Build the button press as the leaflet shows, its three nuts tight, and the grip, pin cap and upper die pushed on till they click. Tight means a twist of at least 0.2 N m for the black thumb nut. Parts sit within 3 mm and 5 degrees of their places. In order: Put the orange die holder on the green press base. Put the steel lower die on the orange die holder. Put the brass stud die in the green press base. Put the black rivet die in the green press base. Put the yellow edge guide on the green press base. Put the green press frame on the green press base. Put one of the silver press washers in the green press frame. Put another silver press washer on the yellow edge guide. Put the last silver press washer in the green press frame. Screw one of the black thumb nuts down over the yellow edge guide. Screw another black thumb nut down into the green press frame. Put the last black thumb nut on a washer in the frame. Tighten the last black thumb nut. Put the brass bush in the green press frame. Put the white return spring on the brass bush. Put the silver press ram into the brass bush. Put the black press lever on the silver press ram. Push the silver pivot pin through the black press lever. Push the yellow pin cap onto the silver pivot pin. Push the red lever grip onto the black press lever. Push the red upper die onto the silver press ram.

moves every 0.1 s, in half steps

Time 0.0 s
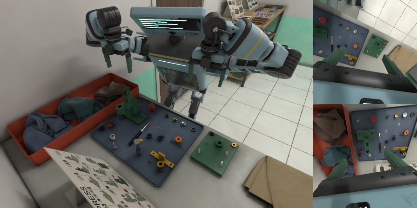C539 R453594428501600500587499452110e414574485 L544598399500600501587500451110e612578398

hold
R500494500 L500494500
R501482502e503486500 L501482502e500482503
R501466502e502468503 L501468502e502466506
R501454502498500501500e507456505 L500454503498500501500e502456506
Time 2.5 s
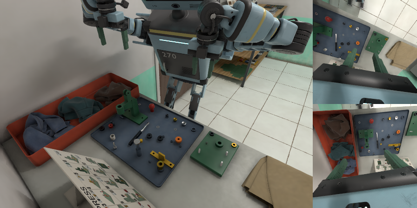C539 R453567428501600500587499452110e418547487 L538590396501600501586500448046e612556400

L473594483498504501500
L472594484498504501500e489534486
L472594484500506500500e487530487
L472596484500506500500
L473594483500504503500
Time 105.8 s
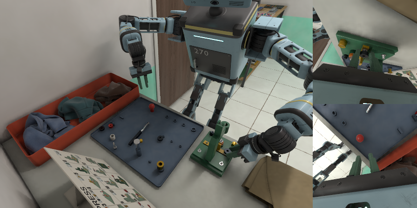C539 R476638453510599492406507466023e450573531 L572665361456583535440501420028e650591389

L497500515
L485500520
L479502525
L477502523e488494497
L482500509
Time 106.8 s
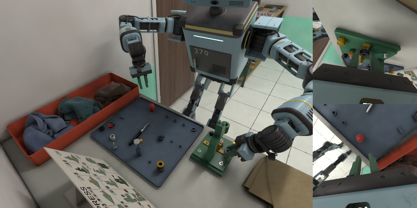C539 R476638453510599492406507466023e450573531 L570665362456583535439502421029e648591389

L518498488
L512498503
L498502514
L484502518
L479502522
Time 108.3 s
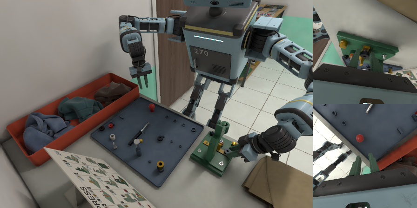C539 R476638453510599492406507466023e450573531 L571665361455583534440501420029e650591390

R500500500 L485500520
L479500525
L477500523e488494497
L482500512
L487500500
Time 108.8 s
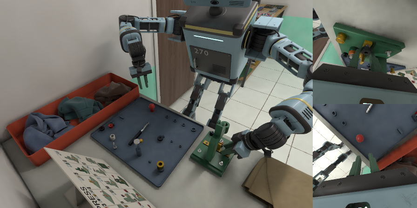C539 R476638453510599492406507466023e450573531 L566665365456583534440501420028e648590389

L503500485
L515500480
L523500477
L523500477
L518500488
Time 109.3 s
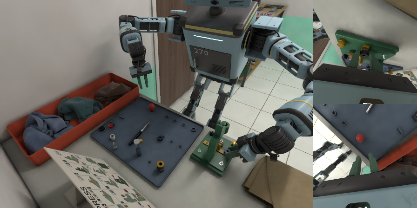C539 R476638453510599492406507466023e450573531 L571665361456583535440501420029e649591389

L511500504
L497500515
L485500520
L479500525
L477500523
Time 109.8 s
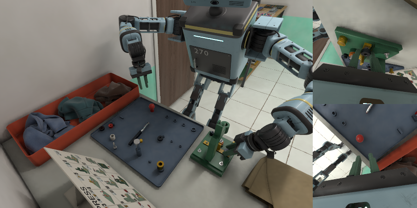C539 R476638453510599492406507466023e450573531 L568665364455583534440500420029e650591390

L482500509e483496495
L488500497
L502500486
L515498480
L523500474
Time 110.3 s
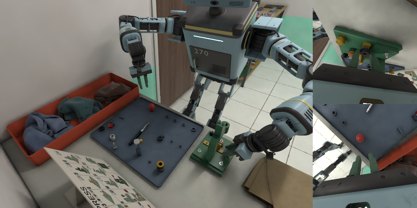C539 R476638453510599492406507466023e450573531 L568665363456583535439501420029e648591389

L523500477
L520500489
L511498501
L498500514
L485502520
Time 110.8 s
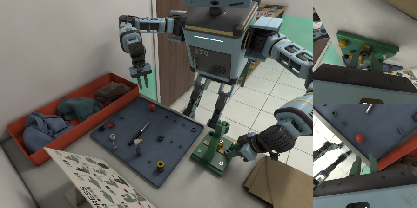C539 R476638453510599492406507466023e450573531 L571665362455583534440500420029e651591390

L479502525
L477502523e488494497
L482502512
L488500497
L503500485
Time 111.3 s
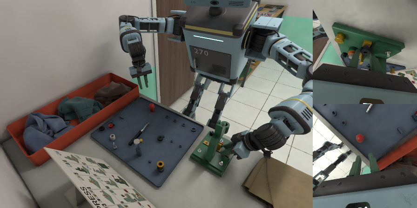C539 R476638453510599492406507466023e450573531 L566666365456583535440501420029e647590389

L517500479
L521500475
L523498477
L520498489
L513498500
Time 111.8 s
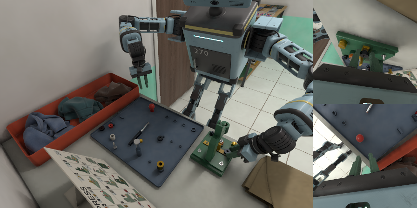C539 R476638453510599492406507466023e450573531 L572665361456583535440501420028e649591389

L508500507
hold
hold
hold
L492504512
L482504519
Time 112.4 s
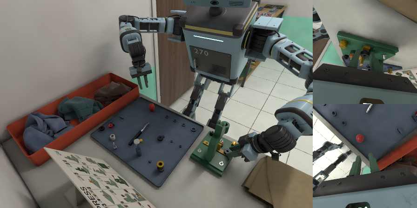C539 R476638453510599492406507466023e450573531 L571665362455583534440500420029e651591390

L479504525
L477504523e488496497
L482502512e481496495
L488502497
L502500486
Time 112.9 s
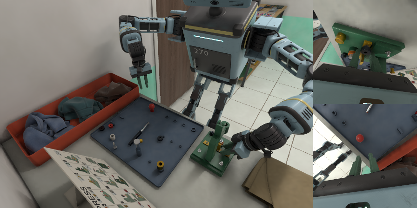C539 R476638453510599492406507466023e450573531 L566666365456583534440501420029e647590389

L516500482
L523500474
L521500475
L518500491
L512498503
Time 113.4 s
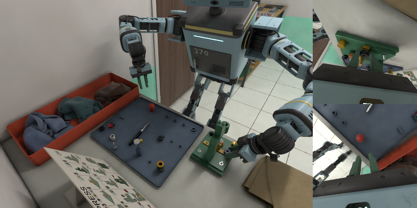C539 R476638453510599492406507466023e450573531 L571666361456583535440501420028e649591389

L498500514
L485500520
L479502525
L477502523
L482500512e483496495
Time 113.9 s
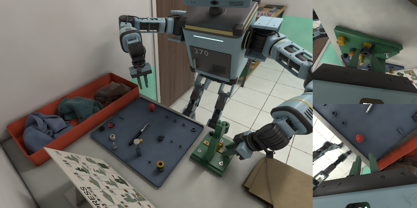C539 R476638453510599492406507466023e450573531 L567666364455583534440500420029e649591389

L489500499
L502500486
L515500480
L524500476
L524500476
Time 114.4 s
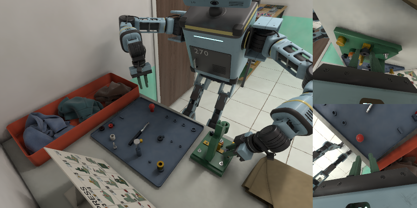C539 R476638453510599492406507466023e450573531 L569666362456583535439502420029e648591389

L517500489
L509500505
L497500515
L487500518
L479502525
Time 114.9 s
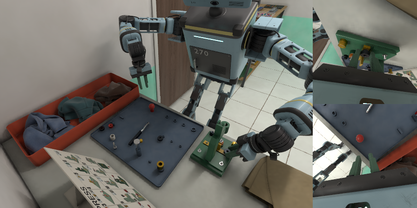C539 R476638453510599492406507466023e450573531 L570666362455583534440500420029e650591390

L476502524e488494497
L482500509
L488500497
L503500488
L515500480
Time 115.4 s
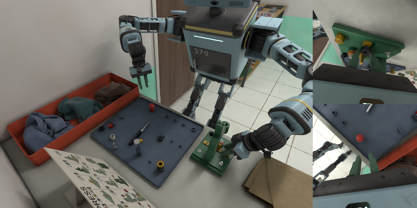C539 R476638453510599492406507466023e450573531 L567666364456583535440501420029e647591389

L521500475
L523500477
L518498488
L511500504
L500502516
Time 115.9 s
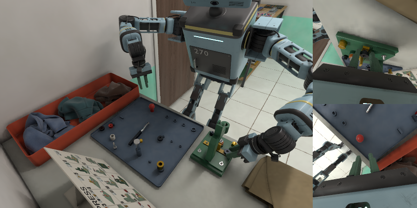C539 R476638453510599492406507466023e450573531 L571666361455583535440501420029e650591390

L487500518
L479500525
L477502526
L480500511e482496497
L486500498
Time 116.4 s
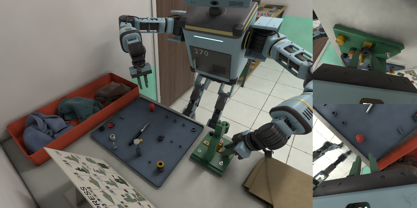C539 R476638453510599492406507466023e450573531 L567666365455583534440500420029e648591389

L502500486
L514502479
L521500475
L523500477
L520498487
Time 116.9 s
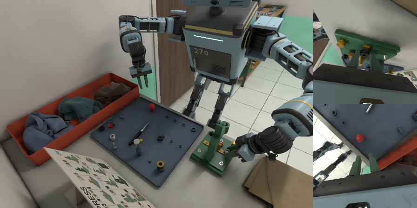C539 R476638453510599492406507466023e450573531 L570666362456583535439502420029e648591389

L514498504
L500500516
L485502520
L477502526
L477502526e486494496
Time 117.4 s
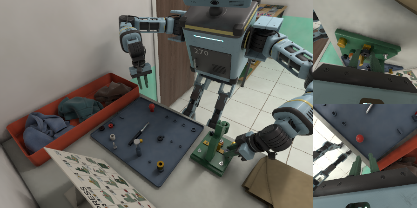C539 R476638453510599492406507466023e450573531 L569666364455583534440500420029e650591390

L480500511
L485500497
L502500483
L515500478
L522500473
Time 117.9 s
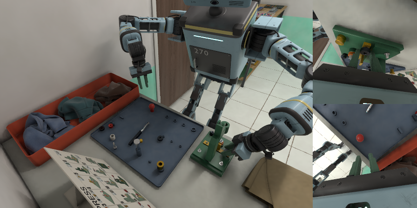C539 R476638454510599492406507466023e450573531 L568666363456583535439502420029e647591389

L521500478
L520500489
L512498503
L500500513
L486502521
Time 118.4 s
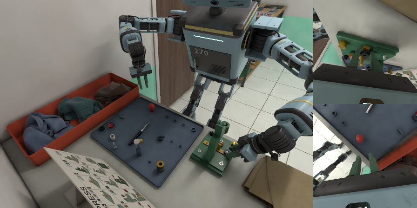C539 R476638453510599492406507466023e450573531 L571666362455583534440500420029e651591390

L479504525
L477504523
L482502512
L488502497
L500500484e488498497
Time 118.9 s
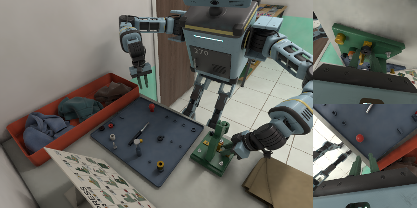C539 R476638453510599492406507466023e450573531 L566666364456583534440501420029e648592389

L515500480e500496500
L521500475e507498502
L523500474e507500502
L520500487e512498503
L516498500
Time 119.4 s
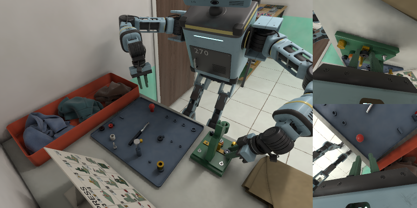C539 R476638453510599492406507466023e450573531 L571666361456583535439501420029e649591389

L511498507
L505500506
hold
hold
L496502514
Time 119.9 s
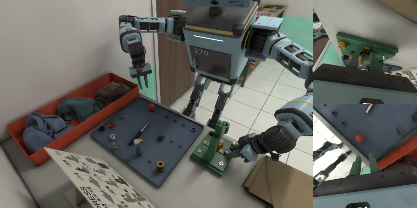C539 R476638453510599492406507466023e450573531 L571666361455583534440500420029e651591390

L486504521
L480502526
L477502526
L480502513
L483502501
